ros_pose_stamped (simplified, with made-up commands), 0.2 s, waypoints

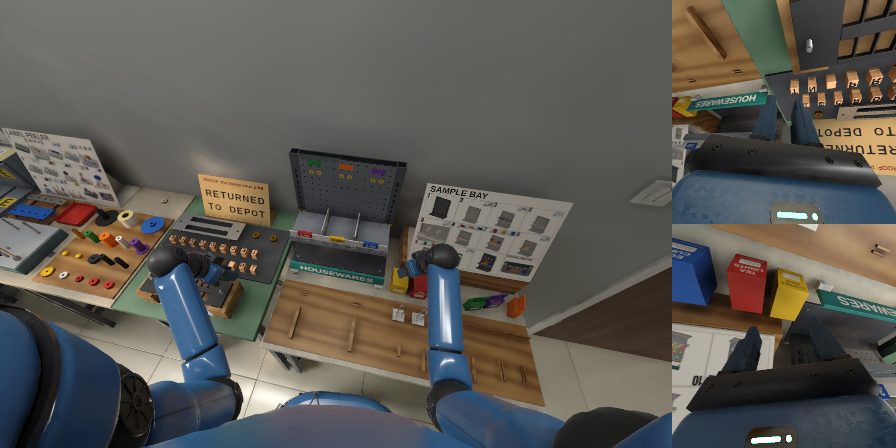R 542 -214 147, 33 11 -94, -32 95 0, 68. L 451 359 216, 35 -23 -91, 53 85 -1, 24. Base. Camera 106 6 925, 62 5 -78, 8 -100 0
right_pose: {position: {x: 0.5420, y: -0.2136, z: 0.1469}, orientation: {x: -0.161, y: 0.971, z: 0.028, w: 0.172}}
right_gripper: {position: 0.0678}
left_pose: {position: {x: 0.4511, y: 0.3591, z: 0.2163}, orientation: {x: 0.268, y: 0.939, z: -0.063, w: 0.206}}
left_gripper: {position: 0.0239}
base: {forward: 0.0000, left: 0.0000, turn_left: 0.000}

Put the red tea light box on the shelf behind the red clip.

right_pose: {position: {x: 0.5390, y: -0.2364, z: 0.1284}, orientation: {x: -0.084, y: 0.981, z: 0.015, w: 0.172}}
left_pose: {position: {x: 0.4511, y: 0.3590, z: 0.2162}, orientation: {x: 0.268, y: 0.939, z: -0.063, w: 0.206}}
base: {forward: 0.0004, left: 0.0007, turn_left: 0.000}
